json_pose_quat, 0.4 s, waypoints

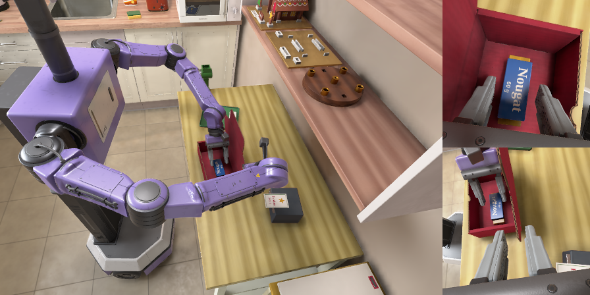R 620 -113 222, -15 63 -76, 97 24 0, 26. L 517 28 65, 12 -52 -85, -97 -24 0, 55. Base. Camera 473 -637 954, 5 64 -77, 100 -1 6
{"right": {"position": [0.620, -0.113, 0.222], "rotation": [0.272, -0.580, -0.738, -0.212], "gripper": 0.026}, "left": {"position": [0.517, 0.028, 0.065], "rotation": [0.172, 0.756, -0.593, 0.217], "gripper": 0.055}, "base": [0.000, 0.000, 0.000]}

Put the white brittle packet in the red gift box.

{"right": {"position": [0.619, -0.113, 0.222], "rotation": [0.271, -0.580, -0.738, -0.212]}, "left": {"position": [0.495, 0.117, 0.110], "rotation": [0.147, 0.764, -0.599, 0.190], "gripper": 0.049}}
